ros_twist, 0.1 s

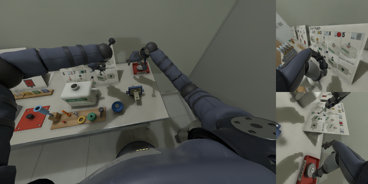R 683 -163 956, 42 -21 -88, 45 89 0, 96, tips 15 -9 124, 24 102 125, 6 102 125, -10 40 66, -21 39 59. L 649 86 1002, 23 -5 -97, -58 -81 -9, 24, tips 15 -27 124, 24 -66 125, 6 -66 125, -10 -43 56, -22 -41 51. Base. Head -16 55. Camera 120 -20 1416, 55 -16 -82, -27 -96 0

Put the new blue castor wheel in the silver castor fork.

right_twist: {linear: {x: -0.174, y: 0.126, z: -0.005}, angular: {x: 0.01, y: 0.02, z: 0.29}}
right_gripper: {position: 0.096}
right_thumb: {thumb_x: 0.000, thumb_y: 0.000, thumb_z: 0.000}
right_index: {index_x: 0.000, index_y: 0.000, index_z: 0.000}
right_middle: {middle_x: 0.000, middle_y: 0.000, middle_z: 0.000}
right_ring: {ring_x: 0.000, ring_y: 0.000, ring_z: 0.000}
right_little: {little_x: 0.000, little_y: 0.000, little_z: 0.000}
left_twist: {linear: {x: 0.000, y: 0.000, z: 0.000}, angular: {x: 0.00, y: 0.00, z: 0.00}}
left_gripper: {position: 0.009}
left_thumb: {thumb_x: 0.000, thumb_y: 0.000, thumb_z: 0.000}
left_index: {index_x: 0.000, index_y: 0.000, index_z: 0.000}
left_middle: {middle_x: 0.000, middle_y: 0.000, middle_z: 0.000}
left_ring: {ring_x: 0.000, ring_y: 0.000, ring_z: 0.000}
left_little: {little_x: 0.000, little_y: 0.000, little_z: 0.000}
cmd_vel: {linear: {x: 0.000, y: 0.000}, angular: {z: 0.00}}
head: {pan: 0.00, tilt: 0.00}
